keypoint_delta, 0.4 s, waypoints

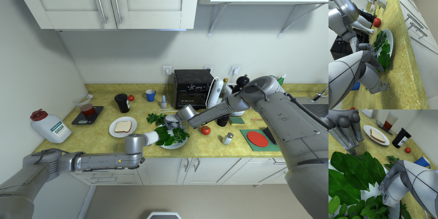R 36 643 514, 0 100 0, -87 0 50, 0, tips 22 47 87, 20 42 130, 7 47 80, -11 44 71. L -85 626 395, -24 88 40, -85 0 -52, 21, tips 15 -26 134, 16 -80 136, 7 -47 80, -11 -43 71. Base. Head 0 41. Camera 655, 0 66 75, 100 0 0

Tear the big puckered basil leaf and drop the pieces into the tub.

R501501500499501500499501500t500499500i499503501m500500500r500500500 L484492496537508511529497506t500500500i500502500m500501500r500500500 B500500500
